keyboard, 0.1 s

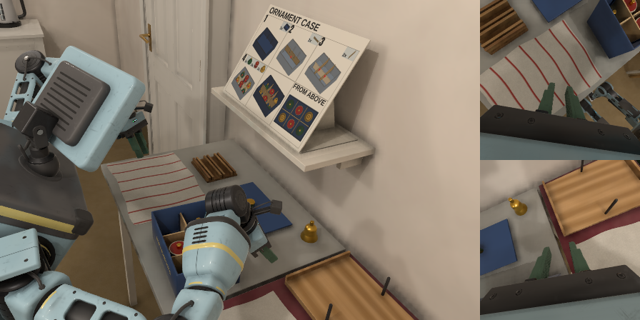R 116 680 695, 53 82 19, 32 2 -95, 36. L -275 656 1090, 38 91 -17, -36 -3 -93, 22. Base. Camera 1587, 3 52 85, 100 -7 0

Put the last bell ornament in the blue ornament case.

R> d15 f5 w24 q1 l1
